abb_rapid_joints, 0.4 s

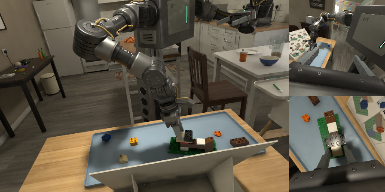R joints 77 74 -110 112 -42 -16 -90, 421 -444 89, 26 14 -96, 49 -87 0, 42. L joints 60 33 -40 115 -67 43 -120, 376 53 438, -51 -83 -22, -84 54 -6, 110. Torso joints 835. Camera 743 -934 568, -64 62 -46, 73 68 -10
T_ROB_R: MoveAbsJ [76.5,74.4,-110.2,112.2,-42.3,-16.4,-89.6], vmax, fine, tool0;
T_ROB_R: g_MoveTo 41.8;
T_ROB_L: MoveAbsJ [60.3,33.2,-39.6,114.8,-66.5,42.6,-119.6], vmax, fine, tool0;
T_ROB_L: g_MoveTo 110.0;
Set_torso [835.5];

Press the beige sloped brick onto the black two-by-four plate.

T_ROB_R: MoveAbsJ [78.8,77.0,-108.6,115.5,-46.5,-17.5,-82.9], vmax, fine, tool0;
